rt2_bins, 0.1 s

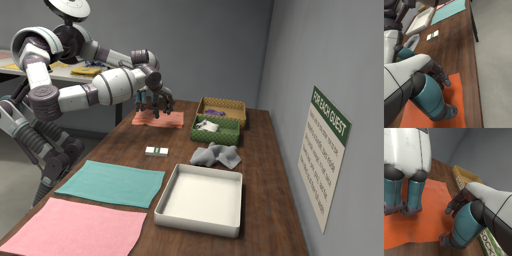R 744 -194 869, 4 10 -99, 42 90 11, 50, tips 21 23 153, 30 93 154, 6 93 154. L 605 -137 873, -5 10 -99, -47 88 11, 50, tips 21 -23 153, 30 -93 155, 6 -93 155. Base. Camera 1087 -1868 1402, -10 94 -33, 99 14 9

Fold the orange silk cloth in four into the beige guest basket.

0 127 128 130 126 129 119 148 128 128 128 128 128 128 128 128 128 131 136 131 126 127 138 148 128 128 128 128 128 128 128 128 128 128 128 128
